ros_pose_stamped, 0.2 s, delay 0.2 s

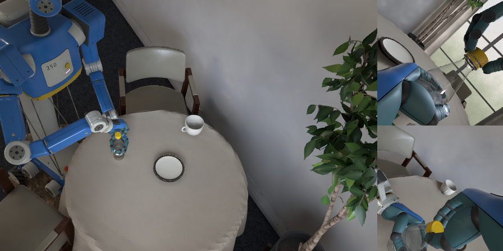R 469 15 938, -1 6 -100, 34 94 5, 23, tips 19 26 124, 20 65 125, 4 64 125. L 476 -16 836, 33 -94 0, -94 -33 7, 6, tips 14 -35 120, 20 -60 121, 4 -52 116. Base. Camera 1209 -778 2402, -27 56 -78, 81 58 13
right_pose: {position: {x: 0.4686, y: 0.0153, z: 0.9378}, orientation: {x: -0.174, y: -0.984, z: -0.027, w: 0.012}}
right_gripper: {position: 0.0226}
right_thumb: {thumb_x: 0.0186, thumb_y: 0.0265, thumb_z: 0.1244}
right_index: {index_x: 0.0202, index_y: 0.0646, index_z: 0.1251}
right_middle: {middle_x: 0.0037, middle_y: 0.0636, middle_z: 0.1252}
left_pose: {position: {x: 0.4758, y: -0.0158, z: 0.8360}, orientation: {x: 0.591, y: -0.387, z: 0.562, w: 0.430}}
left_gripper: {position: 0.0060}
left_thumb: {thumb_x: 0.0140, thumb_y: -0.0350, thumb_z: 0.1201}
left_index: {index_x: 0.0197, index_y: -0.0601, index_z: 0.1212}
left_middle: {middle_x: 0.0045, middle_y: -0.0519, middle_z: 0.1160}
base: {forward: 0.0000, left: 0.0000, turn_left: 0.000}

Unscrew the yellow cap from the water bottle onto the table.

right_pose: {position: {x: 0.4676, y: 0.0145, z: 0.9383}, orientation: {x: -0.172, y: -0.985, z: -0.028, w: 0.012}}
right_gripper: {position: 0.0078}
right_thumb: {thumb_x: 0.0164, thumb_y: 0.0539, thumb_z: 0.1143}
right_index: {index_x: 0.0201, index_y: 0.0470, index_z: 0.1190}
right_middle: {middle_x: 0.0046, middle_y: 0.0552, middle_z: 0.1218}
left_pose: {position: {x: 0.4745, y: -0.0171, z: 0.8370}, orientation: {x: 0.589, y: -0.395, z: 0.557, w: 0.433}}
left_gripper: {position: 0.0000}
left_thumb: {thumb_x: 0.0212, thumb_y: -0.0710, thumb_z: 0.1020}
left_index: {index_x: 0.0199, index_y: -0.0386, index_z: 0.1133}
left_middle: {middle_x: 0.0051, middle_y: -0.0493, middle_z: 0.1144}
base: {forward: -0.0001, left: 0.0000, turn_left: 0.000}
